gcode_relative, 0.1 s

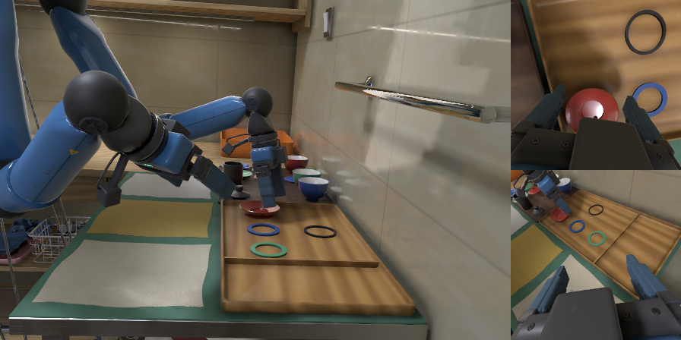R 454 -333 975, 54 61 -57, 75 -66 0, 94. L 615 34 854, 24 -9 -97, -33 -94 0, 94. Base. Camera 484 -1059 1159, 7 97 -22, 100 -6 6

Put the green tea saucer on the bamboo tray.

T2 G91 G1 X-0.2 Y8.7 Z9.3 A-0.1 B0.0 C0.1 S94.0
